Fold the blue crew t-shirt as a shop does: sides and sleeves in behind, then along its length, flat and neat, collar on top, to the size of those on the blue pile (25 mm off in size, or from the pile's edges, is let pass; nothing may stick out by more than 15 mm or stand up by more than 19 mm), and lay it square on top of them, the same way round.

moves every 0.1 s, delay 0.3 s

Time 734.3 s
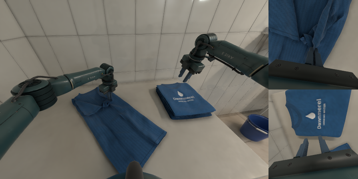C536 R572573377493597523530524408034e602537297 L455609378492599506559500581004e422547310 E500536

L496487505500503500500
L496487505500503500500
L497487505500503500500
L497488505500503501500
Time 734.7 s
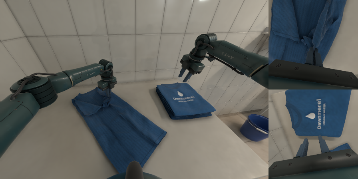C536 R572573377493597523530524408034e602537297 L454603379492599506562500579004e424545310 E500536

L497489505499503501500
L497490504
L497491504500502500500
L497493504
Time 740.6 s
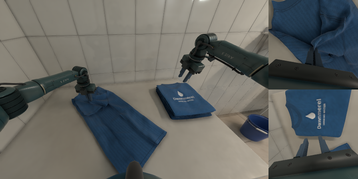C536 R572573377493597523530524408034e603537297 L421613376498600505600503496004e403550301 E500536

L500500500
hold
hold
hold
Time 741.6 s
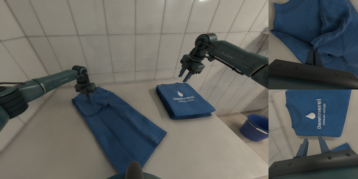C536 R572573377493597523530524408034e603537297 L422611377497600506600503498004e403549302 E500536

L506485507501494500500
L506485507502494501500
L507485508502494501500
L509485509502493500500
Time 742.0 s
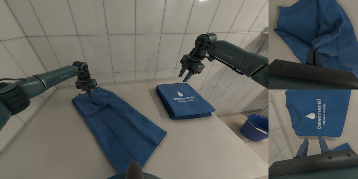C536 R572573377493597523530524408034e602537297 L424605379497600507600503506004e406546303 E500536

L509485509503492500500
L509485510505491500500
L509485511507490500500
L510485512507490500500
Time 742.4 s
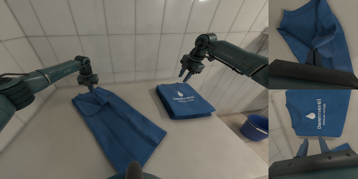C536 R572573377493597523530524408034e602537297 L428598383496599510599503517004e410543305 E500536

L511486512507490500500
L511487512507490500500
L511489512507490499500
L511492512507490499500
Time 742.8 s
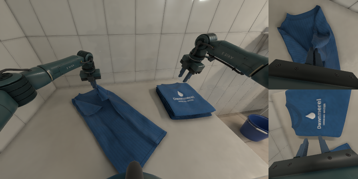C536 R572573377493597523530524408034e602537297 L432592388493598519595500532004e412541306 E500536

L510494512507491499500
L510495512506492499500
L510496512506493498500
L510496512506493498500
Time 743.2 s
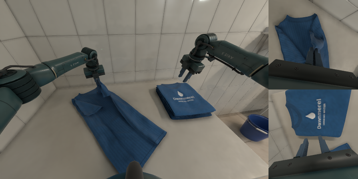C536 R572573377493597523530524408034e602537297 L437588393491595528589495545004e415539308 E500536

L509497511506494498500
L508498510505495498500
L507499508504496498500
L506499506503496499500
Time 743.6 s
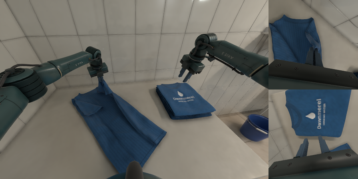C536 R572573377493597523530524408034e602537297 L441586398490593536584488553004e420539309 E500536

L503500503
hold
hold
hold
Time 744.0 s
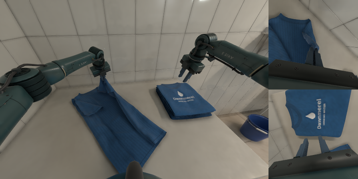C536 R572573377493597523530524408034e602537297 L443586401490591539581485557004e422539310 E500536

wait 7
L498501498499501500500
L497502495498502500500
L496502493497503500500
L495503491496504501500
L494504490496504501500
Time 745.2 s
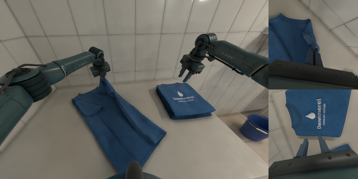C536 R572573377493597523530524408034e602537297 L443586400490592538582486556004e421539309 E500536

L494504489495504501500
L493505488494505501500
L493506488494506501500
L492507487494506501500
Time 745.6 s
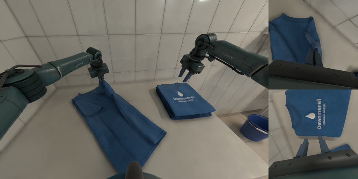C536 R572573377493597523530524408034e603537297 L440588396491594532585490551004e417539308 E500536

L492507487494506501500
L492508487494507501500
L491509488494507500500
L491510487495507500500
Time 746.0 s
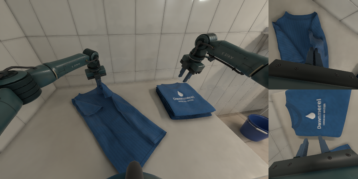C536 R572573377493597523530524408034e603537297 L437591390492597525590496544004e414540307 E500536

L491510487495507500500
L492512488495508500500
L491512488495507500500
L491513488495507500500
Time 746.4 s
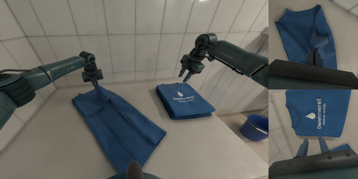C536 R572573377493597523530524408034e603537297 L433595385494598518594499534004e409542305 E500536

L491513490495507500500
L492513491496508500500
L492513492497507500500
L492512493498507500500
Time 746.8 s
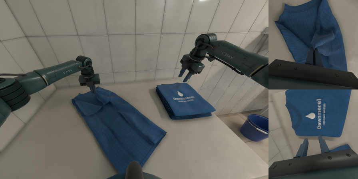C536 R572573377493597523530524408034e603537297 L429601380496599511597501523004e406544303 E500536

L492512494498507500500
L493513494498506500500
L493512495499505500500
L494511495499505500500
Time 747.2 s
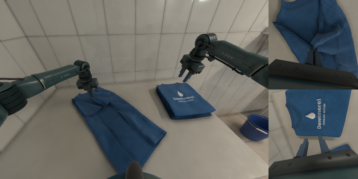C536 R572573377493597523530524408034e603537297 L426606376497600507599502512004e403547302 E500536

L495511496499505500500
L495510497499505500500
L495509498500504500500
L496507498500503500500
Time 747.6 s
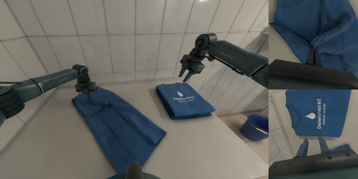C536 R572573377493597523530524408034e603537297 L423611374498600506600502505004e401549300 E500536

L497506498499503500500
hold
L500501500
L500500500
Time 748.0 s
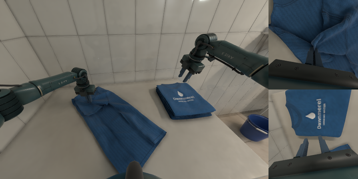C536 R572573377493597523530524408034e603537297 L421615373498600505600502499004e400551300 E500536

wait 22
L500500500500500500533
hold
hold
hold
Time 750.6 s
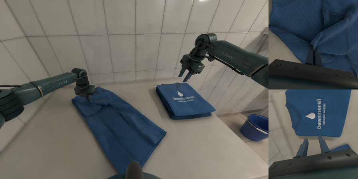C536 R572573377493597523530524408034e603537297 L421615373498600505600502499004e400551300 E500536

hold
hold
hold
hold
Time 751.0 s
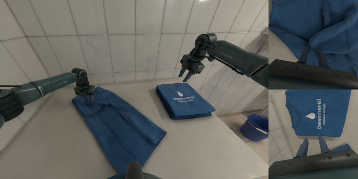C536 R572573377493597523530524408034e603537297 L421615373498600505600502499037e400551300 E500536

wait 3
L499498500501500500500e498495500
L498493500501499500500
L497489500501498500500
L497487501501498500500
L496485501501498501500
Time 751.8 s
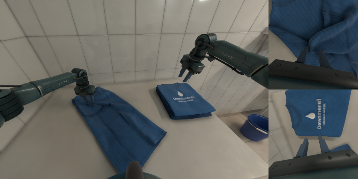C536 R572573377493597523530524408034e602537297 L421614373498600505600502499037e400549299 E500536

L497484501502497501500
L498483502502496500500
L499484503503495500500
L501483507504494501500
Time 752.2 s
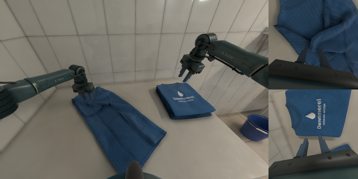C536 R572573377493597523530524408034e602537297 L419608374497600507600503503037e398546298 E500536

L503482512505493501500
L505482517506493500500
L506484521506493500500
L507487523506493500500
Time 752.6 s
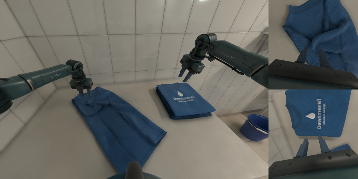C536 R572573377493597523530524408034e603537297 L419601376495599512599503511037e398543299 E500536

L507491523506493501500
L506495522507492500500
L506498520508492499500
L506500519508493499500
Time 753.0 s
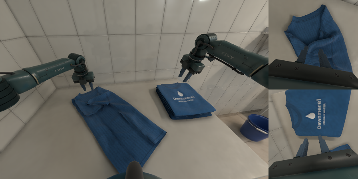C536 R572573377493597523530524408034e602537297 L422594385494598520598502522037e405541303 E500536

L506501519508494499500
L506502517507494499500
L505502515506495499500
L505502513506496499500
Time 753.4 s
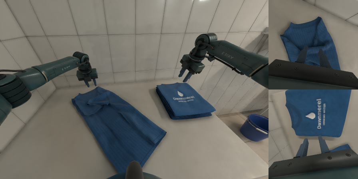C536 R572573377493597523530524408034e603537297 L425593394492595530594498533037e410542305 E500536

L504503511505496499500
L502502508
L501501503501499500500
L500500500
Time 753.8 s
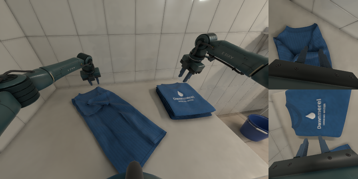C536 R572573377493597523530524408034e602537297 L427594400491592538592493540037e414543307 E500536

hold
L499499500500500500508
L499501501500501500500
L499504501501501501500
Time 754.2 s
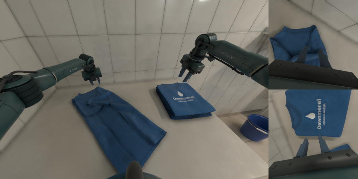C536 R572573377493597523530524408034e603537297 L427595402490591540591492541037e414543307 E500536

L499508501501502501500
L498510502501502501500
L497511502501502502500
L498512502501503502500
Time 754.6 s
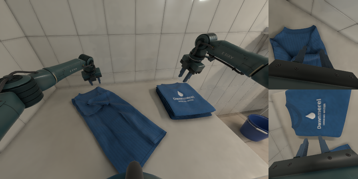C536 R572573377493597523530524408034e602537297 L427596402490591541591492540045e414544307 E500536

L498513502501503502500
L497515502501503502500
L498516502502503502500
L498516502502503503500
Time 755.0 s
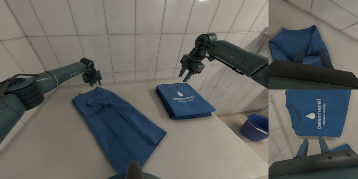C536 R572573377493597523530524408034e602537297 L426601403489590542593494536045e414547307 E500536

L498515502502503503500
L498516502501504502500
L499516502501503502500
L499515501501502502500
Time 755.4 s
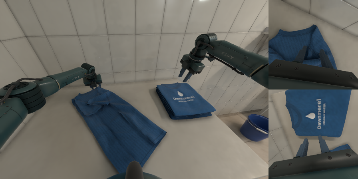C536 R572573377493597523530524408034e602537297 L425608404488588545595497532045e414550307 E500536

L500515501501502501500
L499514501
L500513501500501500500
L499511500
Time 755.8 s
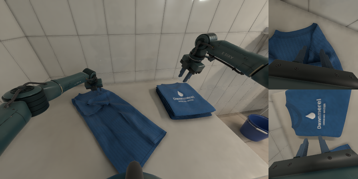C536 R572573377493597523530524408034e602537297 L424614405487587547596499528045e416554307 E500536

L500509500
L500508500
L501505500
L500502500
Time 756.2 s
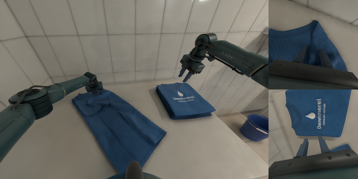C536 R572573377493597523530524408034e602537297 L424620405488587547596500526045e417556307 E500536

L499500500500500501500
hold
L500500501
hold
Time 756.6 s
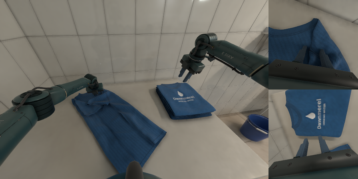C536 R572573377493597523530524408034e602537297 L424622405487587547596500526045e418557307 E500536

hold
L500500499500500500495
hold
L500500500500500500495
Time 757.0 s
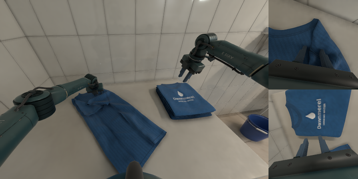C536 R572573377493597523530524408034e602537297 L424622405487587547596500526045e419557307 E500536

L500500501500500500496
hold
hold
L500500500500500500495
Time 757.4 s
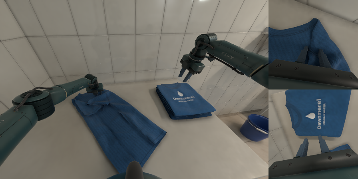C536 R572573377493597523530524408034e602537297 L424622405487587547596500526036e419557307 E500536

hold
L500500500500500500495
hold
L499500500500500500495
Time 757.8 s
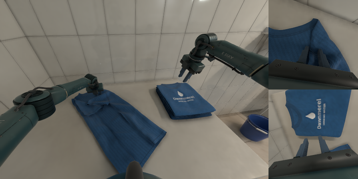C536 R572573377493597523530524408034e602537297 L424622405487587547596500526031e419557307 E500536

hold
L500500500500500500497
hold
L500500500500500500495
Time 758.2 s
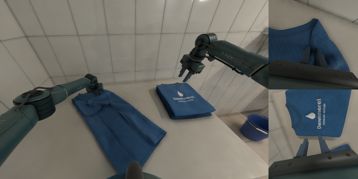C536 R572573377493597523530524408034e602537297 L424622405487587547596500526021e419557307 E500536

hold
L500500500500500500496
hold
L500500500500500500497
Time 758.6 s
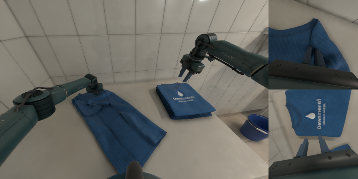C536 R572573377493597523530524408034e602537297 L424622405487587547596500526013e419557307 E500536

hold
hold
hold
L500501500500500500497
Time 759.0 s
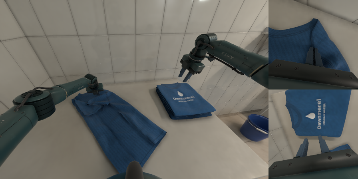C536 R572573377493597523530524408034e602537297 L424622405487587547596500526003e419557307 E500536

hold
hold
L500500500500500500505
hold
hold
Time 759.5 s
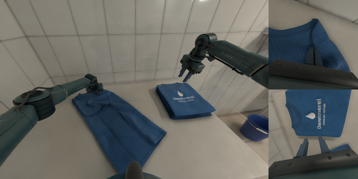C536 R572573377493597523530524408034e602537297 L424622405487587547596500526002e419557307 E500536

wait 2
L500498500
L501497501501500500500
L501495503502500500500
L501494504502501500500
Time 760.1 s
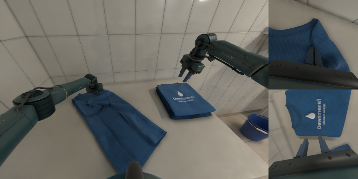C536 R572573377493597523530524408034e602537297 L424622405487587547596500526003e418557307 E500536

L501494504502501500500
L502494505503500500500
L501493506503500500500
L501494506503500500500
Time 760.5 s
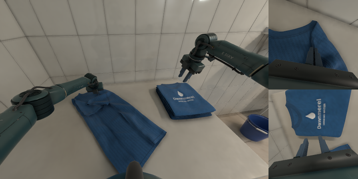C536 R572573377493597523530524408034e602537297 L424619406488586549597499525003e418556307 E500536

L501495506503500500500
L501496506503500500500
L500497507504501500500
L500498508505501500500
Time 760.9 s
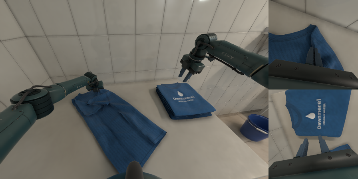C536 R572573377493597523530524408034e602537297 L425617409488584553597498526003e418556307 E500536

L500499508505500499500
L500499508504500499500
L500499508504500500500
L500499508504500500500
